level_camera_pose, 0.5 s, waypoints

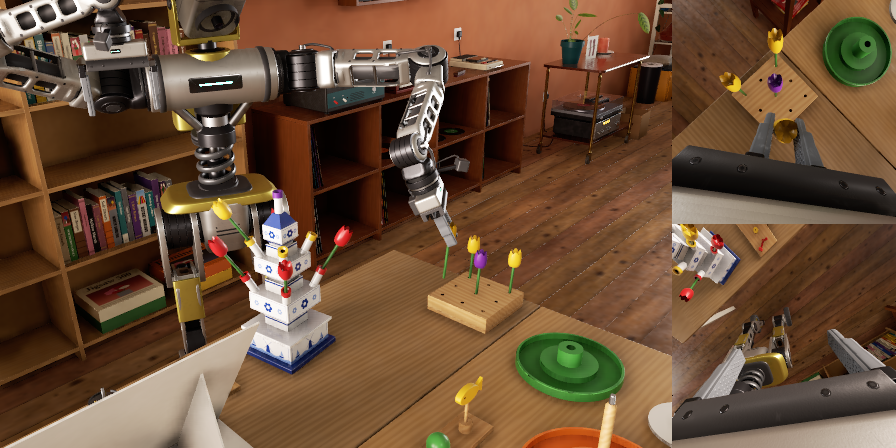R -420 268 1215, 0 100 0, -94 0 -33, 110. L 225 563 1204, 44 90 -6, -20 4 -98, 25. Base. Camera 1505, -1 40 92, 100 3 0
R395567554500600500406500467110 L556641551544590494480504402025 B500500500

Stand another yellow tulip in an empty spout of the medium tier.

L525620516525596486431508428000
